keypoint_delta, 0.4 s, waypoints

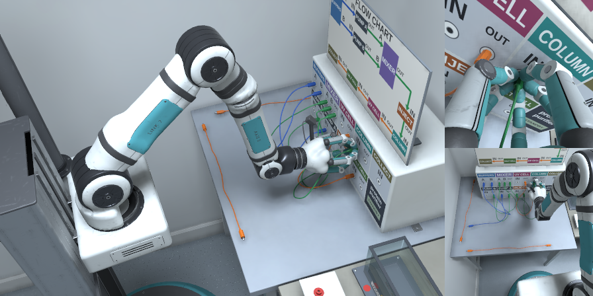R 255 1007 924, 94 20 27, 21 30 -93, 10, tips 0 -14 143, 14 -4 143, 7 11 143, -7 10 142, -12 -5 143. Camera 1170, -7 72 69, 99 10 0

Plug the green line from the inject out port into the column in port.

R493501499502501496500498504t500500499i499500499m500500499r501499499l501501499
